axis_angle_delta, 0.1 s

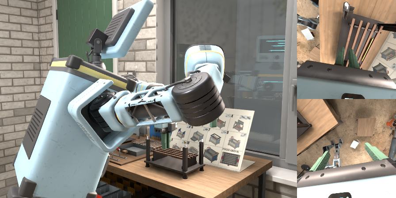R 330 -340 305, 1 0 -100, 0 -100 0, 110. L 427 44 114, 1 0 -100, 94 34 1, 14. Base. Camera -263 -1110 482, 46 88 -11, 89 -46 0

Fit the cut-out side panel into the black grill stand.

right position: 0.0 0.0 0.0
left position: -0.1 0.8 4.1; rotation: 0.29 0.22 0.93 0.3
base: 0.0 0.0 0.0
